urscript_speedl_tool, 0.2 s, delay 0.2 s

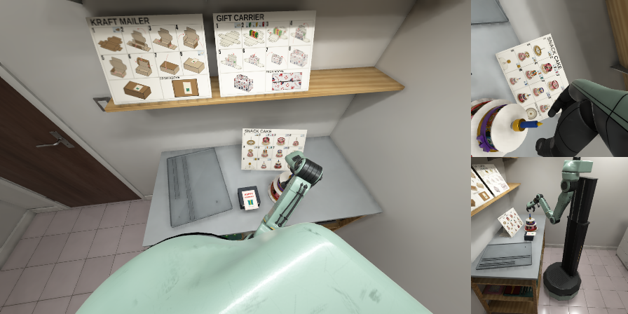R 305 661 433, 45 88 12, -23 -1 97, 30, tips 19 23 148, 19 90 150, 8 53 89, -13 48 80. Base. Head -43 52. Camera 1761, 0 79 62, 100 0 0

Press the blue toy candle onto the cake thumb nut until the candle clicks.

speedl(in_tool([0.090, -0.116, -0.043, 0.00, 0.00, 0.00]), a=5)
rq_move(188)
set_thumb([0.000, 0.000, 0.000])
set_index([0.000, 0.000, 0.000])
set_middle([0.000, 0.000, 0.000])
set_ring([0.000, 0.000, 0.000])
set_base([0.000, 0.000, 0.00])
set_head([0.00, 0.00])
